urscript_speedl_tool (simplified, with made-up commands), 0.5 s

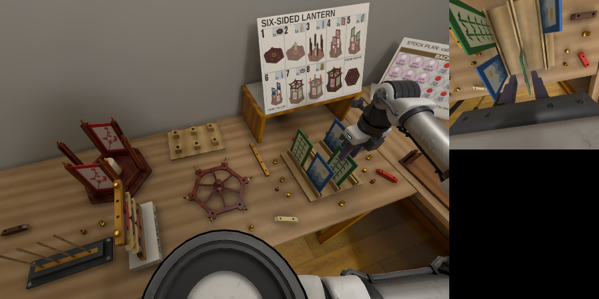R 379 517 382, -1 100 1, 95 0 32, 30. Base. Head 0 52. Camera 679, 0 79 62, 100 0 0

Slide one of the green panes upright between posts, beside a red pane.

speedl(in_tool([0.000, 0.000, 0.034, 0.00, -0.01, -0.01]), a=5)
rq_move(185)
set_base([0.000, 0.000, 0.000])
set_head([0.00, 0.00])
